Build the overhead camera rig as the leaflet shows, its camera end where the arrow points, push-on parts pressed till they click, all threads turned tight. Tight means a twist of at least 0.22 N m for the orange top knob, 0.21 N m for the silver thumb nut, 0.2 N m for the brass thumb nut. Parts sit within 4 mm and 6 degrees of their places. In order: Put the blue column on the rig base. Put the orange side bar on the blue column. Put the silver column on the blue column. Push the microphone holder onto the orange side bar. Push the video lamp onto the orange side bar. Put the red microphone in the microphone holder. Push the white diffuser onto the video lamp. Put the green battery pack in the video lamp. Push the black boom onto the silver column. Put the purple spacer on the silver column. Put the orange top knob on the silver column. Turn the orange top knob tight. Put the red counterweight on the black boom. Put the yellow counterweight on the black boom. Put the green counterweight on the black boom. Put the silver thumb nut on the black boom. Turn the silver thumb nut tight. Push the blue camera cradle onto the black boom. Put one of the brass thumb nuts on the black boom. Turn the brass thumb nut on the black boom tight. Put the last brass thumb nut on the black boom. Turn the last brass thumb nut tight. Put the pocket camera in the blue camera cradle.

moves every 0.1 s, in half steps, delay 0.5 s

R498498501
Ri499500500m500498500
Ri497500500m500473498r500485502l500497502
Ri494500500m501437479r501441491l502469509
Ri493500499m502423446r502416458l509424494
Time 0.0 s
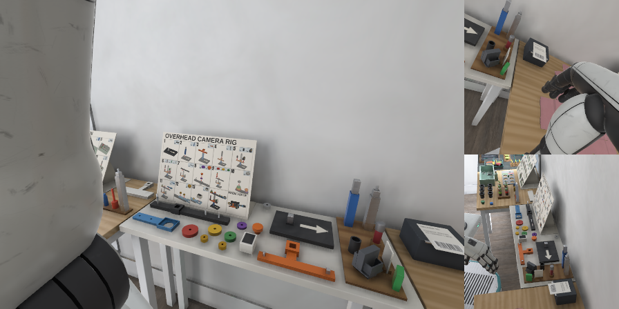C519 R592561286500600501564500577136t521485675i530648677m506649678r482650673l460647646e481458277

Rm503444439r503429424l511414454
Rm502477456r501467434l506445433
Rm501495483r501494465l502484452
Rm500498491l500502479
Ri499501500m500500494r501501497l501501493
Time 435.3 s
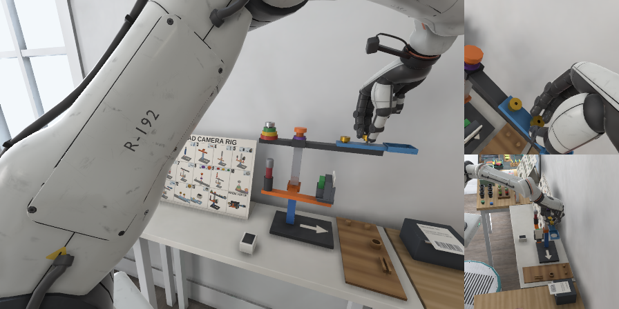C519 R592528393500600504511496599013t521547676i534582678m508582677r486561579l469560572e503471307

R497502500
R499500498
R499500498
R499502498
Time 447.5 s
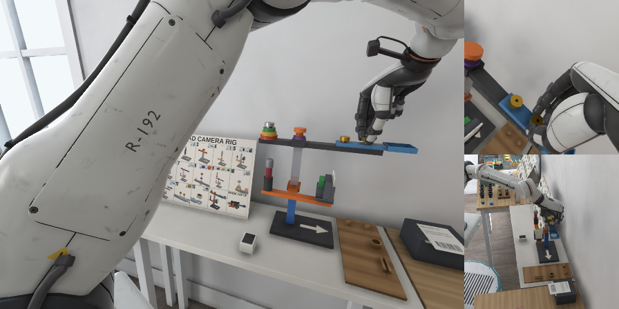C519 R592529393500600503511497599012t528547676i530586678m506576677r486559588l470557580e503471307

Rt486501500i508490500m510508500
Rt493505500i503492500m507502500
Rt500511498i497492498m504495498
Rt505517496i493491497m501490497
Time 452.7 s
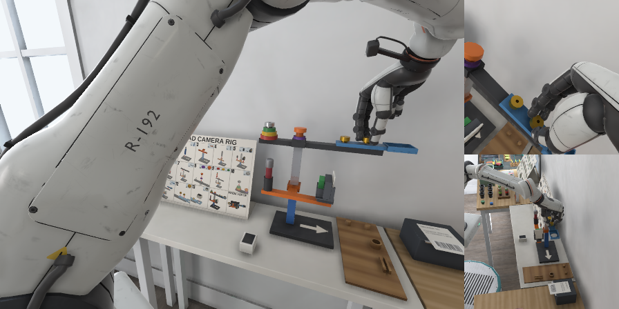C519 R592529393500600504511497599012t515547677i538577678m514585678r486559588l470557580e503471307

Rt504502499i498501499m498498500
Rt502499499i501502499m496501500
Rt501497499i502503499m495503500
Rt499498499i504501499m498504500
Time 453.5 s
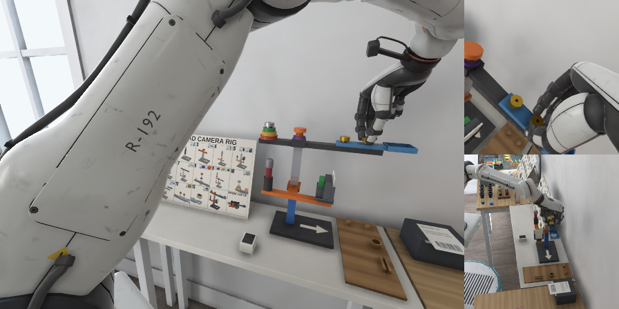C519 R592530393500600503511497599017t528544677i530588678m503577678r486559588l470557580e503471307

Rt499510499i498492499m504497499
Rt505516497i494491498m502490498
Rt506518496i493491497m500489497
Rt509515497i495494498m499489497
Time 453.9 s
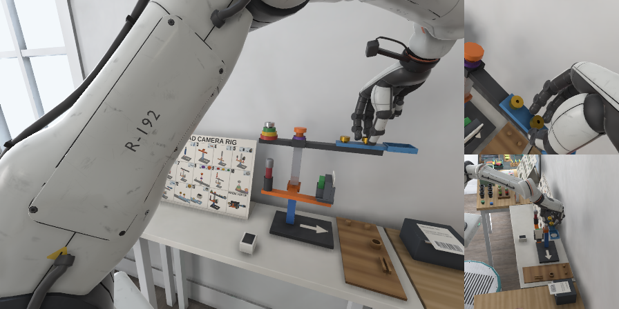C519 R592530393500600504511497599021t518543676i540583678m507586677r486559588l470557580e503471307

Ri495495498m497489497
Rt510516496i495495498m496489497
Rt511516495i494496497m495488496
Rt511517495i494495497m495488496
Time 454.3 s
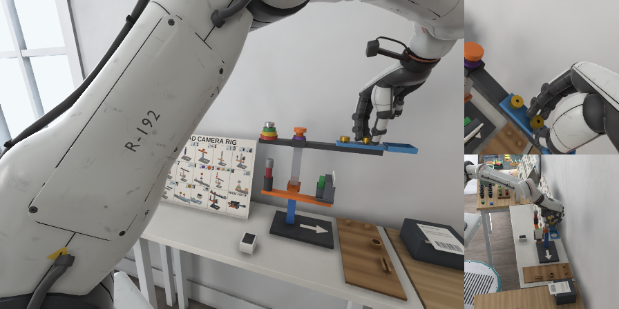C519 R592530393500600504511497599013t513547676i540576678m513586677r486559588l470557580e503471307

Rt510518494i494494496m495488496
Rt508518494i494493496m496488496
Rt506518494i495492496m498489497
Rt504518495i496491497
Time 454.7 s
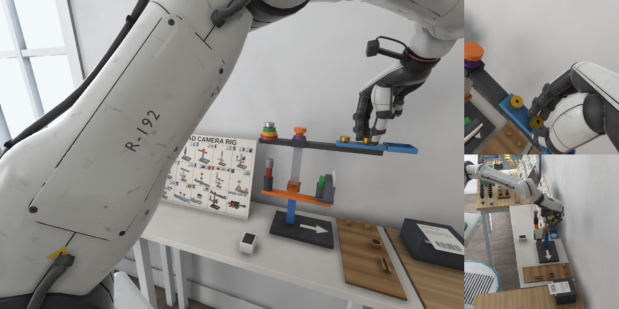C519 R592529393500600504511496599014t516546677i537579679m513584678r486559588l470557580e503471307

Rt501500500i499500499m497501501
Rt500497500i502503499m494504501
Rt499496500i503502499m495505501
Rt495497500i506499500m500507501
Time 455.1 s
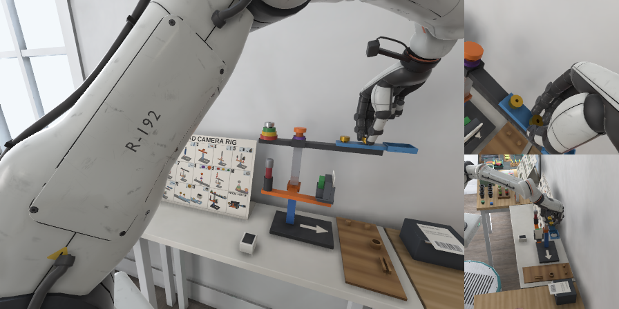C519 R592530393500600503511497599013t526547676i531585678m506577677r486559588l470557580e503471307

Rt489498499i509494500m507509500
Rt485500500i510490500m511509500
Rt488502500i506491500m509506500
Rt495507499i500492499m506499499
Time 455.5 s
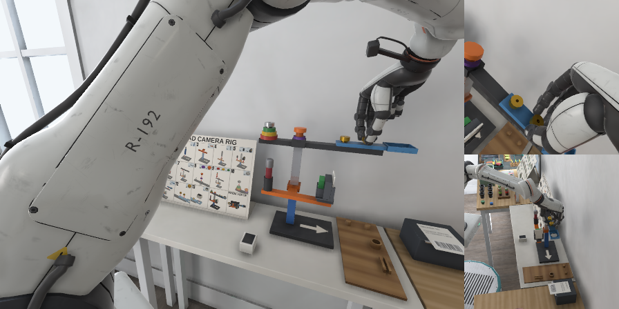C519 R592530393500600504511497599016t529545677i530588677m502578678r486559588l470557580e503471307

Rt503514498i495492499m502492498
Rt506518496i493491497m501489497
Rt509515497i495494498m499489497
Ri495495498m498490497
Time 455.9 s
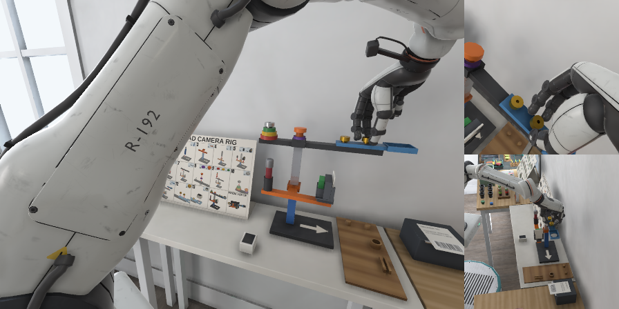C519 R592530393500600504511497599021t518542676i540583678m508587678r486559588l470557580e503471307

Rt510515497i495495498m496490497
Rt509516495i494495497m495490496
Rt509516495i494495497m495489497
Rt509517495i494494497m496489497
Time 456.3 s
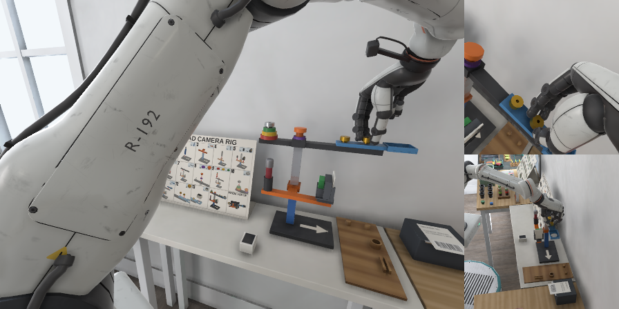C519 R592530393500600504511496599011t513548676i539576678m515585678r486559588l470557580e503471307

Rt508517495i494493497m497489497
Rm498489497
Rt505518494i495492496m498490497
Rt502501499i498501499m497499500
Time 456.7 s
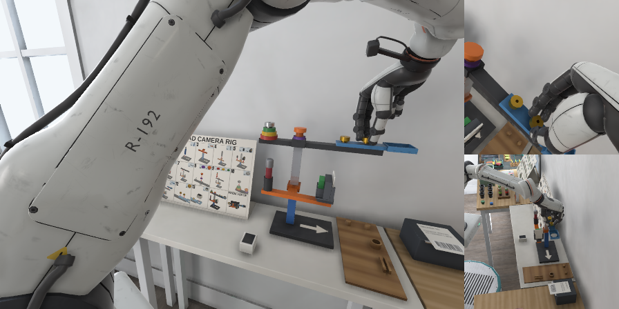C519 R592529393500600503511497599014t519547677i536581678m511582678r486559588l470557580e503471307

Rt502498499i501503499m495502500
Rt501497499i503503499m496503500
Rt498497500i505501500m499505501
Rt492498500i508497500m504508500
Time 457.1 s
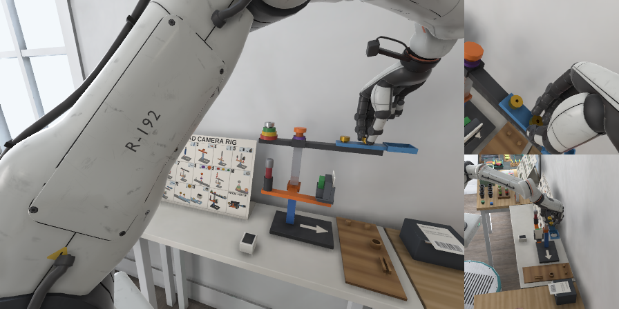C519 R592529393500600503511497599013t525546677i531584679m507578677r486559588l470557580e503471307

Rt486500500i509492500m509510500
Rt486501500i508490500m510508500
Rt492505500i503491500m507502500
Rt500511499i497492499m503495499
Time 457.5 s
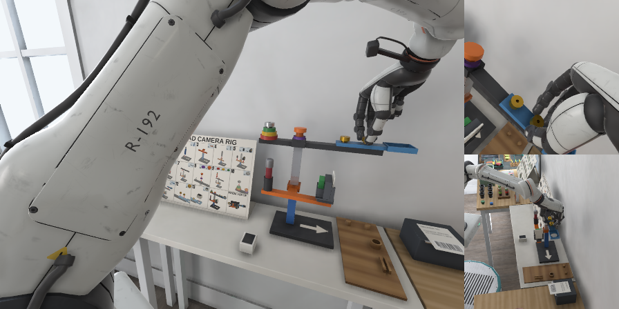C519 R592530393500600504511497599018t528544676i531588677m501578677r486559588l470557580e503471307

Rt505517497i493491497m501490497
Rt509515497i494494498m500488497
Rt509514497i495495498m499490497
Rt510514497m497490497
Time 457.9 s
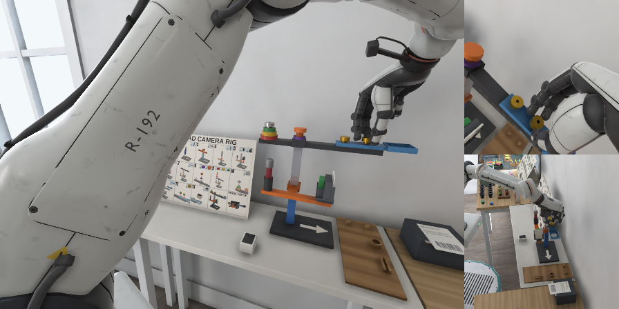C519 R592530393500600504511496599020t513543676i542580678m511589678r486559588l470557580e503471307

Rt509515495i495495497m496490496
Rt510516495i494495497m495489497
Ri493495497m495489497
Rt509517495i493494497m496488497
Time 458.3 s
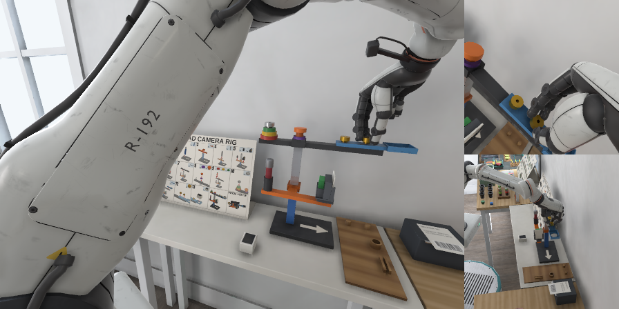C519 R592530393500600504511497599011t513548676i539576678m514585677r486559588l470557580e503471307

Rt508518495i494493497m497489497
Ri495492496m498489496
Rt504502499i498501499m498498500
Rt503500499i500502499m497501500
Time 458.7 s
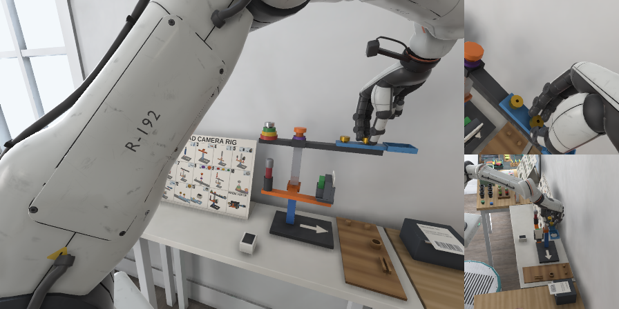C519 R592530393500600503511497599014t519547677i536581678m510582678r486559588l470557580e503471307

Rt503497499i502503499m495503501
R497500500t500498499i503501499m497504500
Rt494498500i507498500m502506501
Rt488499500i509493500m508509500
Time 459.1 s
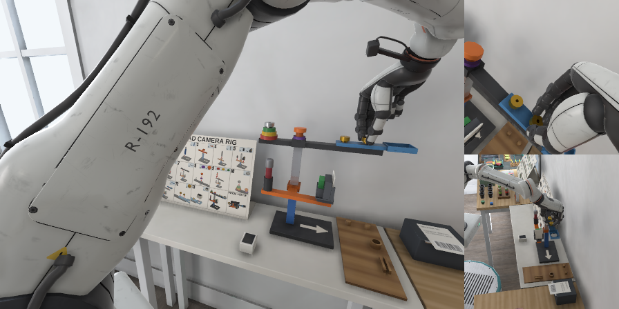C519 R592530393500600503511497599014t526546677i529586679m505576677r486559588l470557580e503471307

Rt485501500i509490500m510509500
Rt490503500i505491500m508505500
Rt497509499i499492499m505498499
Rt504515498i494492498m502491498
